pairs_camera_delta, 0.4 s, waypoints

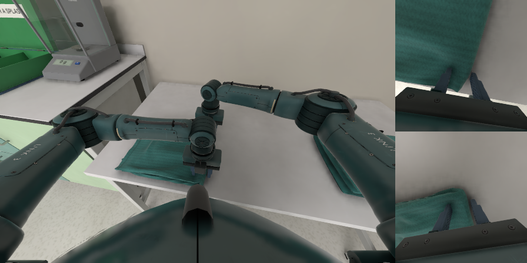R 48 3 610, -1 69 72, 98 14 -12, 44. L 14 146 472, 0 70 72, 98 12 -12, 44. Base. Head 0 46. Camera 464, 0 -70 -72

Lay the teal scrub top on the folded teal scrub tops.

R: position x=+1 y=+2 z=+3 grip=-4 | L: position x=+0 y=+2 z=+2 grip=-4 | base forward=+0 left=+0 turn_left=+0.0
